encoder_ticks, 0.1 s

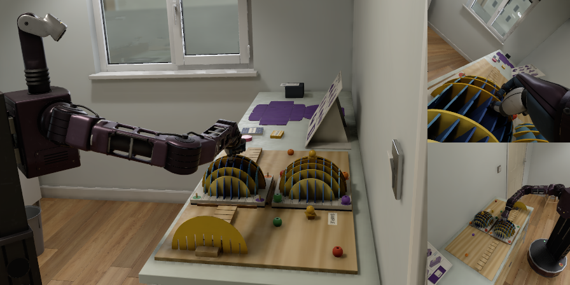R joints 69 49 -75 87 86 -36 -11, 602 -134 132, 20 19 -96, 69 66 28, 0, tips 17 34 104, 18 46 105, 5 33 54, -8 32 49, -18 32 46. Torso joints 691. Base. Camera -277 -1426 683, 51 81 -30, 84 -54 -6
2836,2601,1195,3042,3022,1640,1919,0,17,34,104,18,46,105,5,33,54,-8,32,49,-18,32,46,691,0,0,2048

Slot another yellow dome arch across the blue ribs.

2836,2601,1195,3041,3022,1640,1919,3,21,23,105,18,53,105,5,33,54,-8,32,49,-18,32,46,691,0,0,2048
